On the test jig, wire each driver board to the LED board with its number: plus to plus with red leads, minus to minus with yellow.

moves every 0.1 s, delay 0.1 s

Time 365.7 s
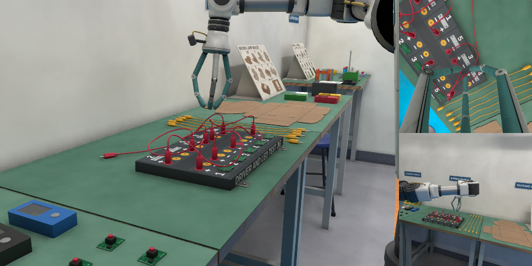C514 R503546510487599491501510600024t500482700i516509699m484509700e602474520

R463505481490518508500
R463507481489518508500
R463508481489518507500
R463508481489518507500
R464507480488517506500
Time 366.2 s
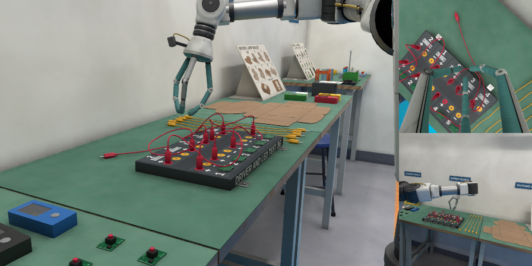C514 R485549501473594481527527593024t500482700i516509699m484509700e594476520

R464507481487517506500e485507500
R464508481487517506500e484508500
R463508481486517506500e483510500
R463509480486516505500e481510499
R463508481485516505500e483513499
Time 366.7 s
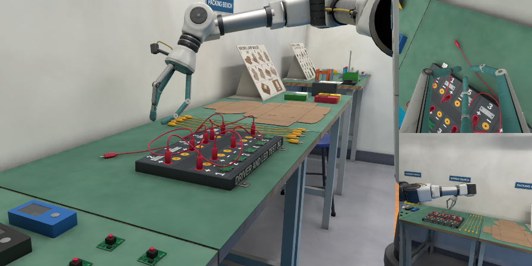C514 R467553493459586471546547575024t500482700i516509699m484509700e586479520

R464508480485516504500
R465512481485516504500
R465515481485514504500
R469519483486513504500
R475521485488511503500
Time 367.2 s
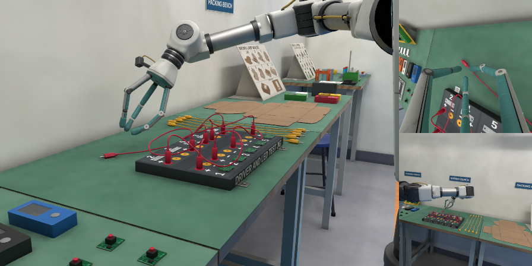C514 R450558484447576463558565550024t500482700i516509699m484509700e577486519

R483522489492507502500
R491518493
R497510496
hold
R500499498500500500500
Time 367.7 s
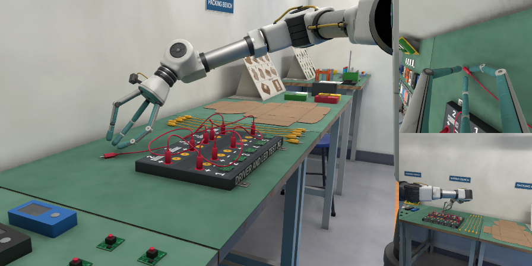C514 R445565482443572461559569541024t500482700i516509699m484509700e573491518

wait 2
R501499499
hold
R501500499
R501500499
hold
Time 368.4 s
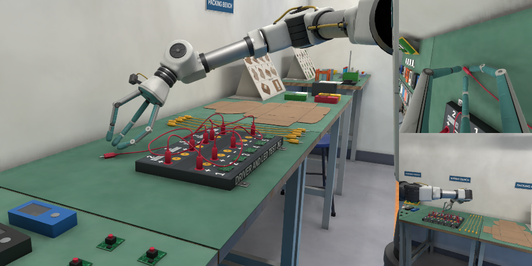C514 R445566482443572460559569541024t500482700i516509699m484509700e573492518

hold
hold
R498504493500502500500
R495509489
R495513487500502500500
R496513491
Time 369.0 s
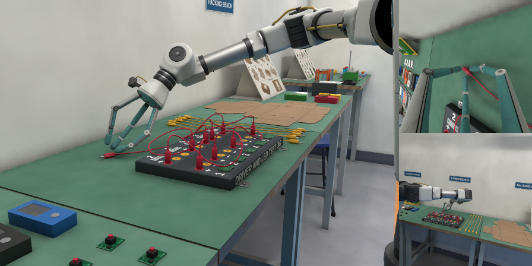C514 R444569479442572461560569540024t500482700i516509699m484509700e571492518

R499510495
R500507498t500503500i498499500m503498500
R500505498t500506500i496498500m505498500
hold
R500504498t500506500i496500501m505500501
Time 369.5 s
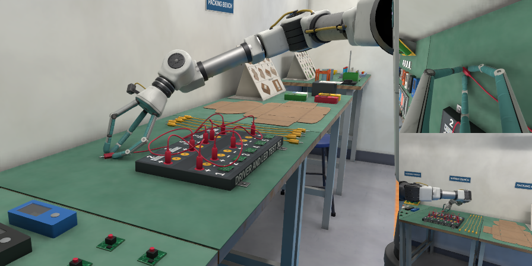C514 R443572478442572462560570539014t500487700i513505699m488504699e570494518

Rt500506500i500503501m500503501
Rt500502499i499502500m502502500
R500502498t500505498i494499498m507499498
R501497499t500506497i491497497m510497497e500496500
R501490499e502493501
R501482499
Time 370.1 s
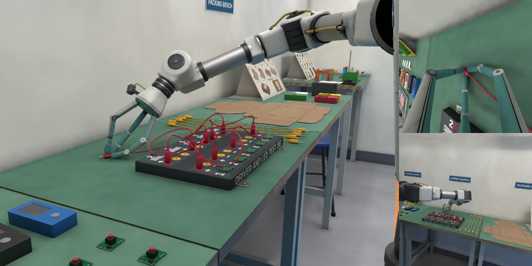C514 R443572478442572462560570539009t500491699i511504698m489503699e570493518

R501478498t500503499
R500479498t500503499i492498498m508498497
R500484498t500504498i491497497m509497496
R501490499t500505498i489496496m511496496
hold
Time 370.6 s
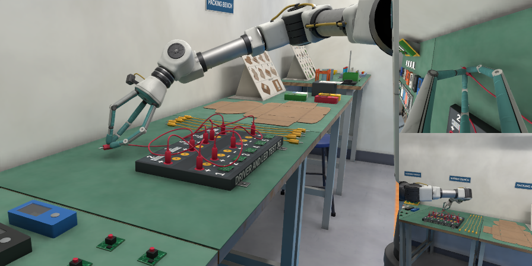C514 R443564478442572462560569539003t500496697i509503698m491503698e571489518

hold
hold
hold
hold
R503486500502501497500
R505474502504501493500
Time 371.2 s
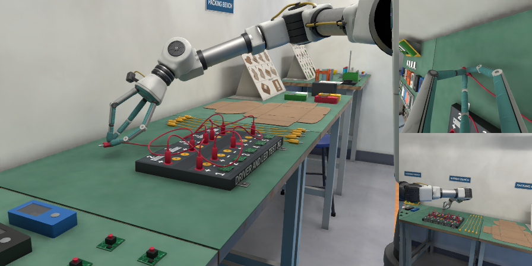C514 R444563479443573462561569539002t500496697i509503698m491503698e571488518

R509460505507501488500
R514457508509501483500
R519458513510501481500e487456489
R526464517510501480500e490458489
R531474521510501480500i488496496
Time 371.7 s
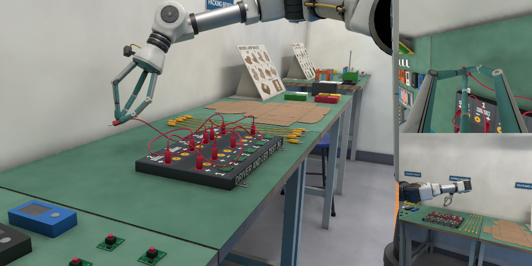C514 R451547484461588473576547545002t500496697i509503698m491503698e568469514

R535482523511502480500
R536490525511502480500e494487494
R536494525511501480500e493493495
R537497526511501480500e491495495
R537497525511501480500e491498496
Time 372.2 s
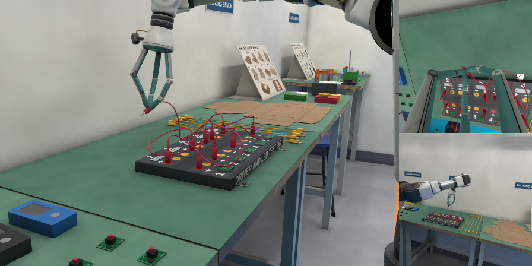C514 R471543498493599490587511549002t500496697i509503698m491503698e566462511

R538498523512502480500m512496496
R539499521512502480500i489497496
R540500515512501480500
R542499508511501481500e494501498
R544499497511501481500
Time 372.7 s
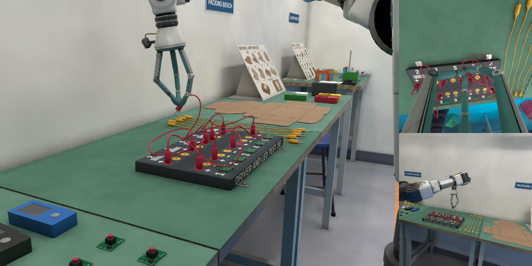C514 R489543506520598505587480546002t500497697i509503698m491503699e563459510

R543500487512502481500m512496495
R540500477512502481500
R537501469512501481500
R536504466512501481500
R534507465512501481500
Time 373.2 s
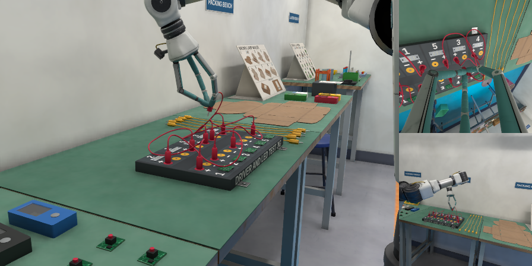C514 R509543498547586521577449538002t500497697i509503698m491503698e558457506

R531516467512502481500i488497496
R526524471511501482500e464514484
R518530480508501487500e469517487
R510530489505501492500e478517491
R505525496
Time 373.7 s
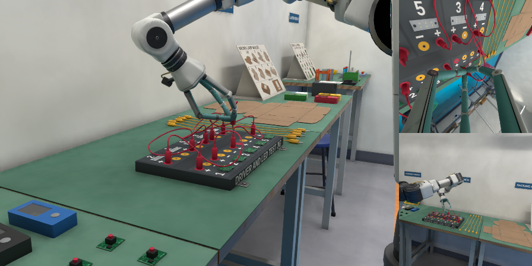C514 R520553488566568532563427527002t500497697i509503698m491503698e544462500

R502518498
R500510499
Rt500505498i488495495m513495495
hold
Rt500505499
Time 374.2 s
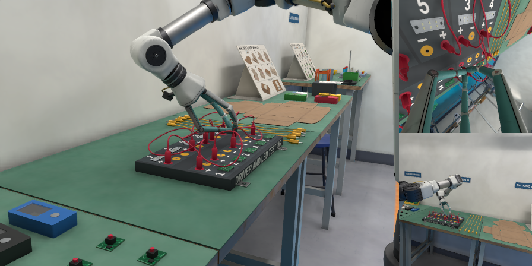C514 R520558488567567532562426527002t500497696i509503698m491503698e542465500

Ri488496496
R501499499
R504499500t500505498i487495495
R507500502500500499500
R509501503
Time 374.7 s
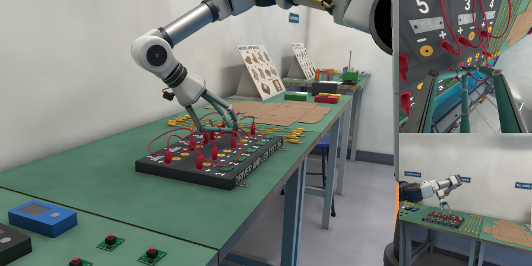C514 R521558488567568531562426527002t500497697i509503698m492503698e543465500

R508502503
R505503501500500499500
R502503500
R501504499
R500504499
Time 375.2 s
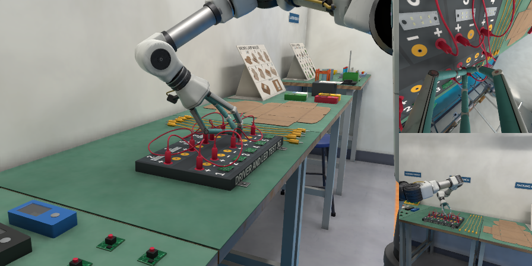C514 R523560489568567531561425527002t500497697i509503698m492503698e543466501

R500504499
R500504499
hold
hold
hold
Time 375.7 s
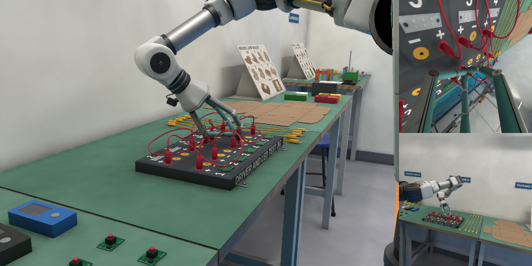C514 R523561489568567531561425527002t500498697i509503698m492503698e543467501

R501502498t500506498i485494494m515493494
R500503498t500507498i484493494m516492494
R500504498
R500504499t500507497i483492493m517491493
R501503499
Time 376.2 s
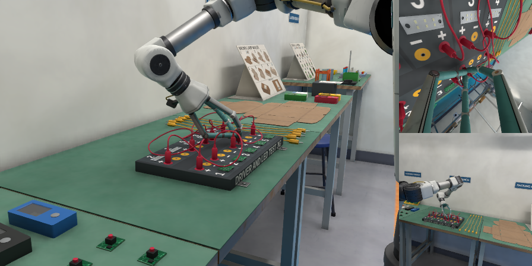C514 R523563489568566531561425527001t500499696i509504699m492504699e542468501

hold
hold
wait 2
R501499499t500505498i484492493m516491493
R502497499t500498500i491496496m509495496
R502496499t500489503i500502500m499501500
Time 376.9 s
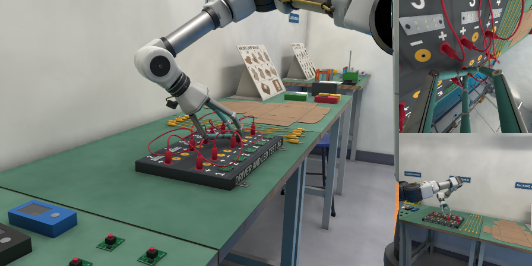C514 R523563489568566531561425527001t500499696i509503698m492504699e542468501

R502495499500500501500t500485503i505505501m494504501
R503495499498500505500i505506501m494505501
R504495500495500510500i505505501m494505501
R506495501493500515500i502502500m498502500
R506495502492500517500i500500501
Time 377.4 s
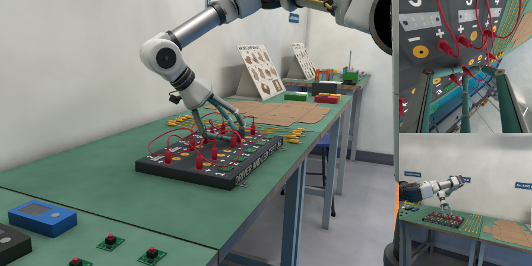C514 R524562489560575528568433530022t500484699i515509699m485509700e550465505

R506495502491500518500i499499500m501499500
R506495501491500518500
R506496502491500519500e557512524
R507496501491500519500e560515522
R507496502491500518500e560518519
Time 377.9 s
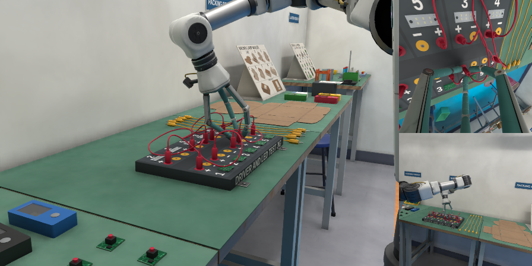C514 R525562490536592517584460538020t500484699i514508699m486508700e575466516

R506496502492500518500e560517515
R506497501492500518500e560518511
R506497502492500518500t500502500i498499500m503498500e562520508
R507497501492500517500t500504500i496498500m504497500e559522504
R506497501493500515500t500504500i496498500m504497500
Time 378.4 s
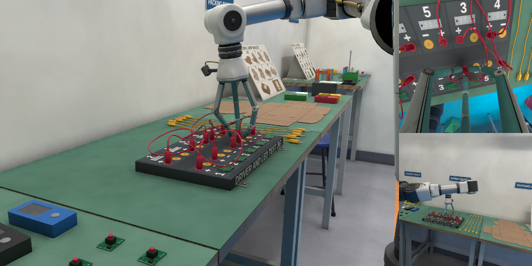C514 R526561491508600505591491541016t500486699i512507699m488507700e601474520

R504498500495500510500t500504500i496497500m505498500
Rt500504500i496497500m505498500
Rt500499500i499500500m505498500
Rt500513495i483490492m518490492
Rt500527488i466480481m534480481
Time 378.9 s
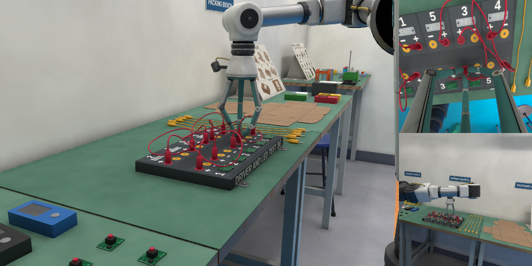C514 R526561491499600500591500541007t500489699i509505699m493504700e610478520

Rt500538481i453473470m546473469
R499501499m545474470
R499502499
R500505499t500535483
R500508499
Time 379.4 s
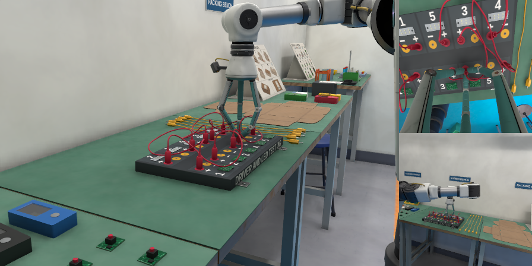C514 R526562491500600500591500541005t500492697i509505699m493505699e609478520

R500510499
R500512499
R500511500
R501512500
hold
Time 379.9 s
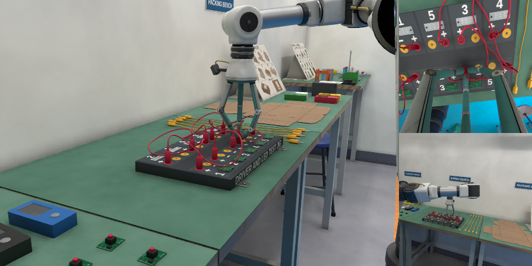C514 R526563490499600501591500541005t500492697i508505699m493505699e609478520

hold
R500506500t500532485i458475474m541475474
R501502500t500528488i462478479m537477478
R500498500t500525490i466480482m533479481
R501496499t500523491i469481484m531481483
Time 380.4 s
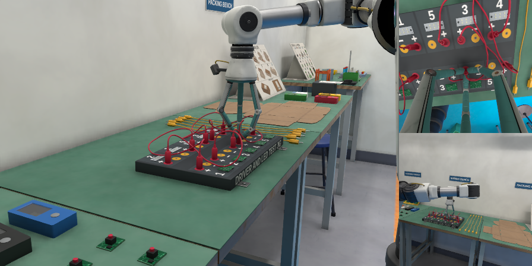C514 R526563490500600500591500541006t500491698i508505699m493505699e609478520

R500496499t500522492i470482485m529482485
Rt500521492i472484486m528483485
Rt500520492i473484486m527484486
Ri473485487m526484486
R500497499t500519493i474485488m526485487
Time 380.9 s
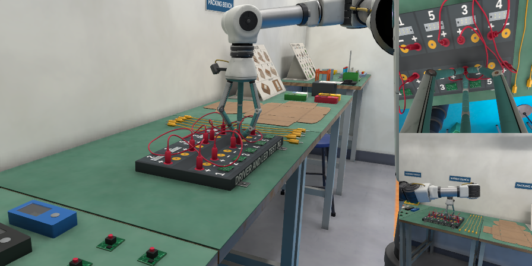C514 R526562491500600500591500541007t500490698i509505699m492505699e609478520

Rm525485487
R500498499t500513495i482489491m518489491
R500499499t500501499i496497497m503498497
R500498499t500493501i506503500m493503500
R500495499t500491501i507504500m492504500
R500486498t500492502i507504501m492504501
R501476498t500497500i503502500m497502500
R499461495e502490498
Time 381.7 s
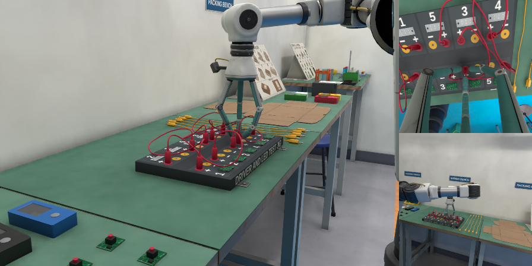C514 R526560491500600500591500541025t500481700i516509699m484509700e610478520

R497449491t500501500i499500500e498485498
R493443483e489478497
R490444475e483476497
R488453472e479475496
R488463472
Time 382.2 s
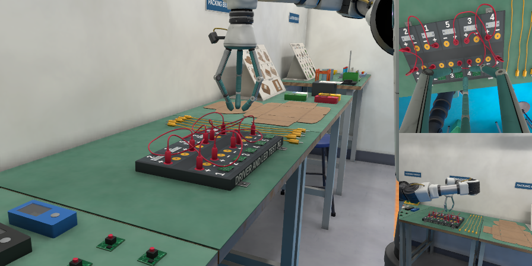C514 R523538485499600500591501541024t500482700i515509699m484509699e604468518

R491474478
R493482484
R497490491
R499495495
hold
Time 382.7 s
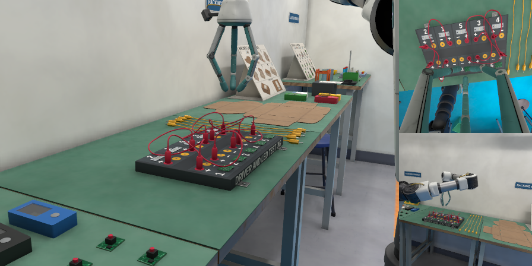C514 R519528477500600500591500541024t500482700i515509699m484509699e598462517

hold
hold
B500498500
B500491500
B499481500
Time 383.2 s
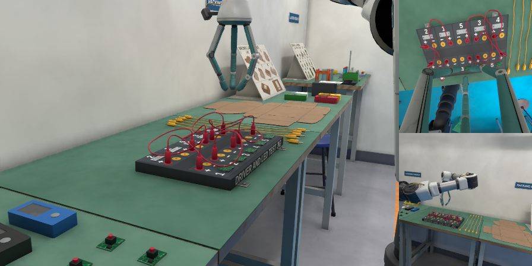C514 R520528477500600500591500541024t500482700i515509699m484509699e599462518

B499470500
B499460500
B499451500
B498445500
B498441500
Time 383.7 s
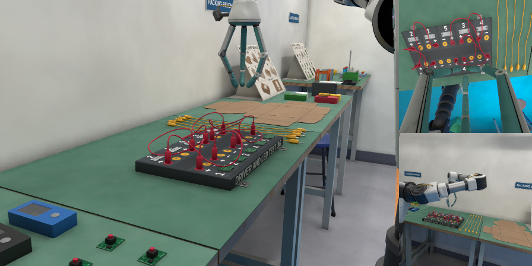C514 R530528498500600500591500541024t500482700i515509699m484509699e610463538

B498438500
B498436500
B498436501
B499437501
B499440500
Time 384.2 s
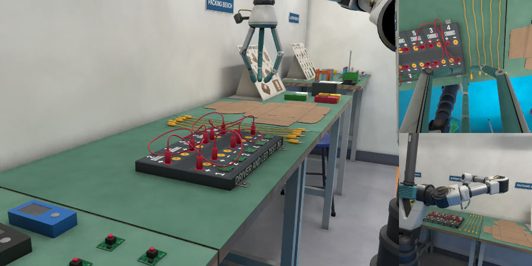C514 R547528529499600500591501541024t500482700i515509699m484509699e626463568

B498445500
B498451500
B499459500
B499468500
B499478500
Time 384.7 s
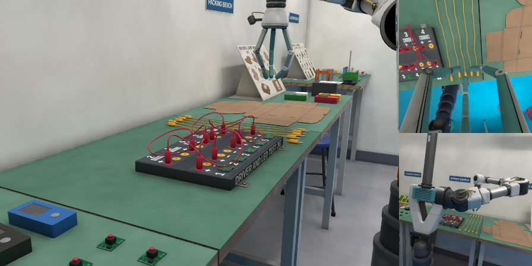C514 R558528551499600500591501541024t500482700i515509699m484509699e636462590

B500488500
hold
hold
hold
hold
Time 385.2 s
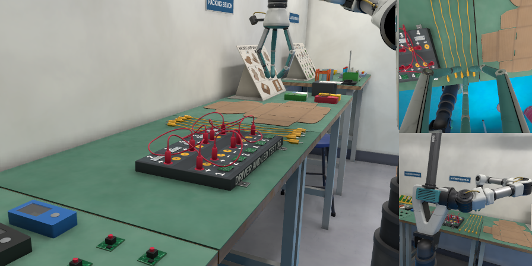C514 R559528552500600500591500541024t500482700i515509699m484509699e637461593

hold
hold
hold
hold
hold
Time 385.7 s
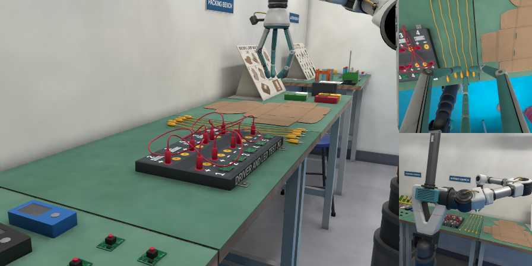C514 R559528553500600500591500541024t500482700i515509699m484509699e638462593

hold
R491503501501502502500
R480507504502505504500
R466513508503509508500
R457516511504513512500
R452518513504515515500e488502500
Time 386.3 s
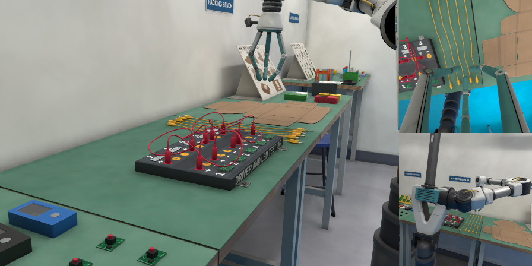C514 R548532556492600504594507532024t500482700i515509699m484509699e633462593

R450519513503516516500e487503500
R449520513503516516500e485503500
R449520513502516516500e481505499
R449520513502516517500e483506500
R449520513501516517500e481509500
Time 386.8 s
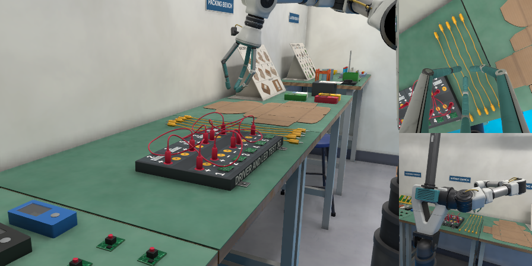C514 R524542564471595513595528509024t500482700i515509699m484509699e625463592

R449520513500515518500e479510499
R449520513499515518500e477510498
R449521513499514518500
R450522512498514518500
R450524513498514518500
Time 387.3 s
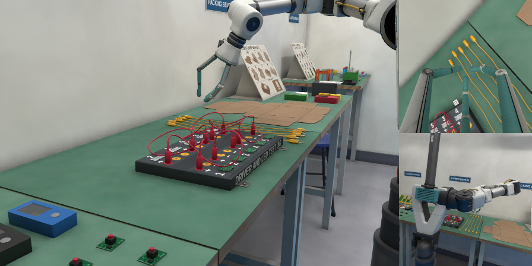C514 R499551571451584521584552487024t500482700i515509699m484509699e613467591

R452525512497513518500
R460528511497511516500e476519496
R469528508498508514500e481519497
R481524505499505509500
R490519502
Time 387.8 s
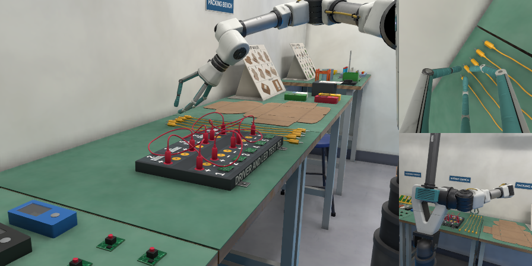C514 R481563577437573527568569473024t500482700i515509699m484509699e603475590

R496510500
R499504499
hold
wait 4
R501498500
hold
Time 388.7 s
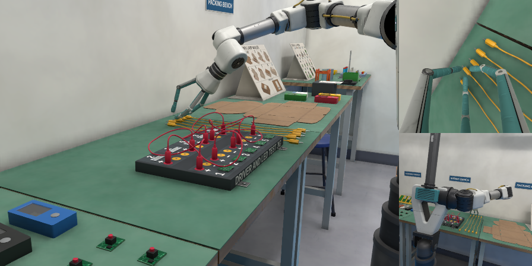C514 R480566577436572527567569472024t500482700i515509699m484509699e601477589

hold
hold
R494504497500504500500
R489509496500508500500
R488514495500508500500
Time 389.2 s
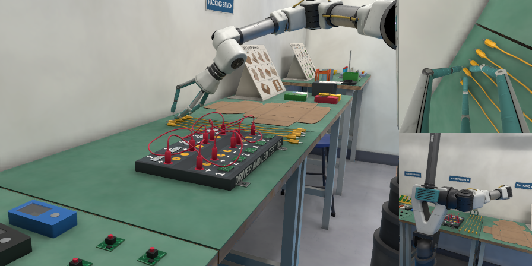C514 R478567577437572530565569469024t500482700i515509699m484509699e598478588

R493514496
R498510498500502501500
R500507499t500504500i498498500m502499500
R501506499t500506500i496497500m503499501
R500505499t500506500m503500501
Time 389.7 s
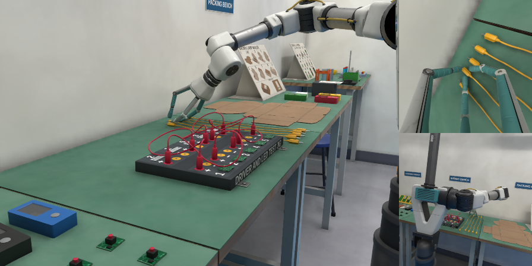C514 R476572577438572532563570466016t500486700i514506699m488505698e594480587

R500504499t500506499i496499500m503501501
Rt500506500i500503501m498504501
Rt500501499i499502500m501502500
R500502499t500504498i493499498m506499498
R500497499t500506497i490497497m510497497
